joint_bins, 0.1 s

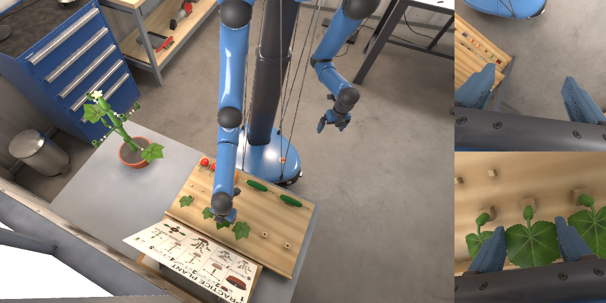R joints 11 37 46 1 -85 21, 620 -315 82, -4 2 -100, 53 85 0, 68. L joints 0 -24 136 0 -112 0, 275 216 164, 0 0 -100, 0 100 0, 94. Torso joints 765. Base. Camera 907 -312 1158, -49 3 -87, 9 100 -2

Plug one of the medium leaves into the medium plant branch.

129 123 147 126 117 126 156 128 128 128 128 128 128 255 128 128 128 128
